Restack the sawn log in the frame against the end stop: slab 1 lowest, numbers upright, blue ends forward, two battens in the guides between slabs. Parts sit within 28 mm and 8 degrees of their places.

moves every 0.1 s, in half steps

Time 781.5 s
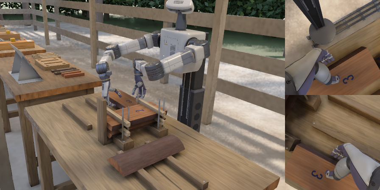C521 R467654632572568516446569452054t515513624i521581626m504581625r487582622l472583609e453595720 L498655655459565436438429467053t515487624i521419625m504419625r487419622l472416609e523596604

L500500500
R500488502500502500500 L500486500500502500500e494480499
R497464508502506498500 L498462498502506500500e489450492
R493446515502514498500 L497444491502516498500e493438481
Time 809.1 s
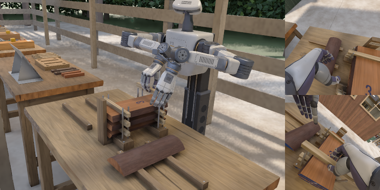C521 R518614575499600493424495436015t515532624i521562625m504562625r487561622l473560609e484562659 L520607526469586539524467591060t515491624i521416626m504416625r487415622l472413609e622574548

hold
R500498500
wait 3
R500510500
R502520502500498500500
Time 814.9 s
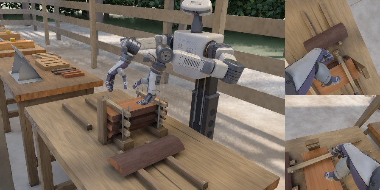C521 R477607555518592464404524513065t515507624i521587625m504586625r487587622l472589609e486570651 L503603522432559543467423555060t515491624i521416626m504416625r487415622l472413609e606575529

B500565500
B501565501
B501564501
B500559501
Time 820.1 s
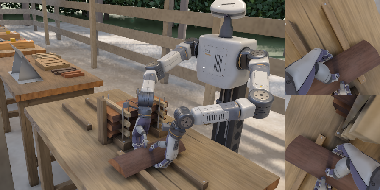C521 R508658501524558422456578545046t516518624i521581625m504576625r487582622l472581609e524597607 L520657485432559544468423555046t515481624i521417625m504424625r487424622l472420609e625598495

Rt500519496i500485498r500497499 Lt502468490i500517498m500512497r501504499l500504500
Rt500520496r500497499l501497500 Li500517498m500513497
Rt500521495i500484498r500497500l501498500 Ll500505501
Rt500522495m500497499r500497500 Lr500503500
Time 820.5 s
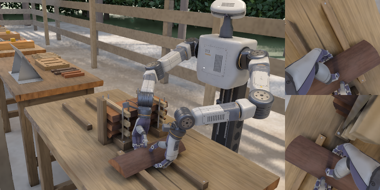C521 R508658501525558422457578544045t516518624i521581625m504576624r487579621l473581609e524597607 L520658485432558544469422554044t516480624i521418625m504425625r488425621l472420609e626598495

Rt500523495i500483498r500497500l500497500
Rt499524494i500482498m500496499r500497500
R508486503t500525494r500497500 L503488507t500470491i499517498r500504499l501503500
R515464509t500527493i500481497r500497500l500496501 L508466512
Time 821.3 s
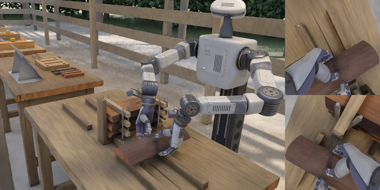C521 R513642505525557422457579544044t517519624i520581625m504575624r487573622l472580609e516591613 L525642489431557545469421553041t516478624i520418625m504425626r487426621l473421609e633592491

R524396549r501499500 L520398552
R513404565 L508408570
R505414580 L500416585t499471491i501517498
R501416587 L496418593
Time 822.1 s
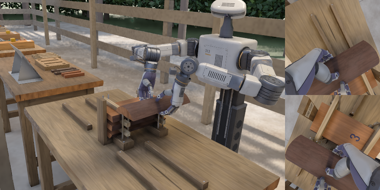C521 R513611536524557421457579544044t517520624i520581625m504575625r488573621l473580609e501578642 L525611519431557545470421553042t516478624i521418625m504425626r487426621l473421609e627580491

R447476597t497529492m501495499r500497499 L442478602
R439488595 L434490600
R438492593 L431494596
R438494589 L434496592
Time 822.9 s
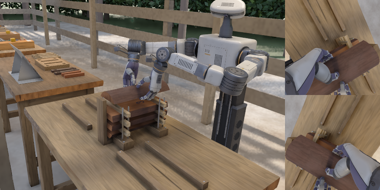C521 R491608568524557421458579544044t517519624i520580625m504575625r488573621l473580609e500578674 L503608552432557546470421554041t516478624i521418625m504425626r487426621l472421609e599577505

R502496500
Rt495529491l501497500
hold
R502498498 L497500504
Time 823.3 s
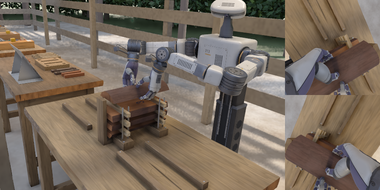C521 R491608568524557421458579544044t517519624i520580625m504575625r487573621l472580609e500578675 L503608552432557546470421553041t516478624i521418625m504425626r487426621l472421609e598577505

R497512495503500505500 L492512499492500497500
R494526489 L489526494490500496500
R492532488503500505500 L489532492
R493530491 L491530492t496471491l501504500
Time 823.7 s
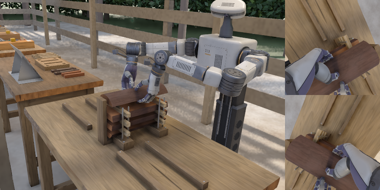C521 R489613567523556420458580544044t516519624i520580625m504575625r487573621l473580609e500580674 L501613550432557545470422554041t516478624i521418625m504425626r487426621l472421609e598579506

R497526495 L495528495
R500524500 L498526498
R500514500 L500514500
L500504500
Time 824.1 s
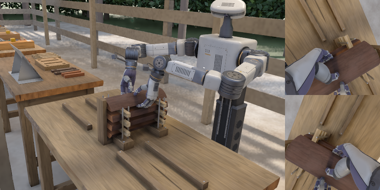C521 R488618566523555420458580543043t516519624i520580625m504575625r487573621l472580609e500583674 L500618550432557545470422554041t516479624i521419625m504425626r487426621l473422609e598582506

L500498500492500497500
hold
Rt494529491i501480497l502496500
R500496502t496515497i501490499m500498499r500498500l501498500 L502498498t497485497i500508500m501506498r501502500l500502500
R497496504t500501500i500499500m500500501r500501500l499500500 L505496495t499500500i500501500m500501500r500499500l500499500
R494494509t500498500i499502500m500502500r500502500l500502500 L508494491t500502500i500498500m500498500r500498500l500498500
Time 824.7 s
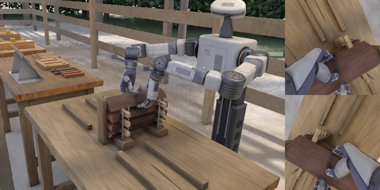C521 R488618566523556420458580544044t516518624i521581625m504575625r487573621l473580609e500583674 L501618549432557545471422555043t516479624i521419626m504425626r487426621l472422609e598582506

R489492514t500496500i500504500m500504500r500505500l500505500 L511492486t500504500i500496500m500496500r500495500l500495500
R485484526503500505500t500491500i500506500m500507499r500508500l501507500 L518482479t500511500i500493500m500492499r500492500l500492500
R478472535t499493500i501506500m500507499r500509500l500504500 L526470468t500509500i500493500m500493499r500492500l500495500
R475464538t499492500i500506500m500509499r500512500l501502501 L530464467t500510500i500493500m501492499r500490500l500495500
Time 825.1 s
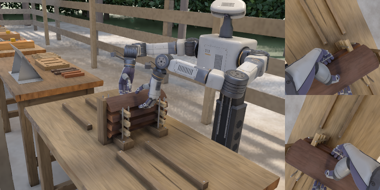C521 R485616571522558421456578545058t516511624i521587625m504583625r487581621l473586609e500581677 L504615545432559544470423557059t515488624i521411626m504417626r487418621l472414609e601580504

R480468533i500500501m500505500r500507500 L527470472t500505500i500499500m500496500r500495500
R490470537i500497501m500502501r500503500l500502500 L532472479i500504500m500499500
R500466549t500499500m500499501r500499500 L545468485i500505500
R504456570l499502499 L567458485502500500500
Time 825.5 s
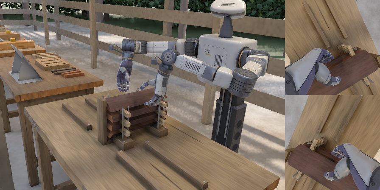C521 R482609579522558421456578545065t515507624i521587626m504587625r487588622l473587610e502578684 L511609540432560543469424557065t515493624i521412626m504413625r487413621l472411609e607577499

R511446589502498498500m500499500l499503499 L588446486
R512440597 L596440484502500498500i500501500
R512440595l499504499 L594438484
R508446583 L580448485
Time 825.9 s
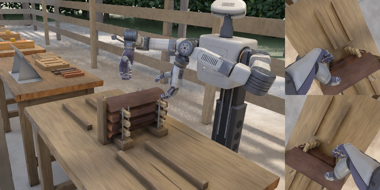C521 R485597597522558422456578545064t515507624i521586626m504587625r487587622l473588610e507574699 L529597537432559544469423556064t515493624i521414626m504413625r487413621l472411609e621573492

R506458562502500498500 L561460488
R502474537l501500500 L538474492502500498500
R499488516l500499500
hold
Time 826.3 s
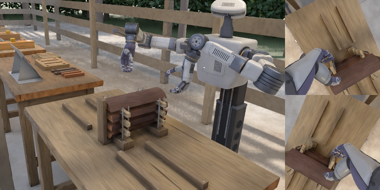C521 R486591607523559422457577546064t515507624i521586626m504587625r487587622l473589609e511572705 L538591535433559544469423555064t515493624i521414626m504413625r487413621l472411609e628570490

Rl500501500
Rl499504499
hold
Rl500501499
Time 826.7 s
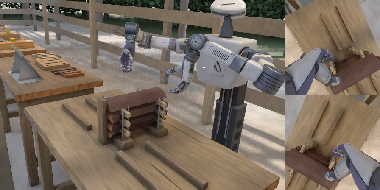C521 R485591607523559423457577546064t515507624i521586626m504587625r487587622l472590609e511572705 L538591535433559545468423555064t515493624i521414626m504413625r487413621l472411609e628570490

Rl500499500
L500500500
hold
hold
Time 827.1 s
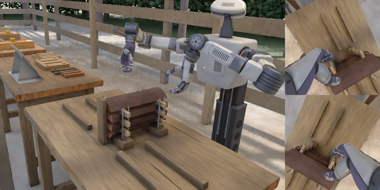C521 R485591606523559423457577546064t515507624i521586626m504587625r487587622l472589609e511572705 L538591535433559545468423555064t515493624i521414626m504413625r487413621l472411609e628570490

hold
hold
hold
hold
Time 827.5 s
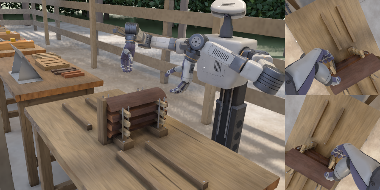C521 R485591606523559423457577546064t515507624i521586626m504587625r487587622l472589609e511572705 L538591535433559545469423555064t515493624i521414626m504413625r487413621l472411609e628570490

done
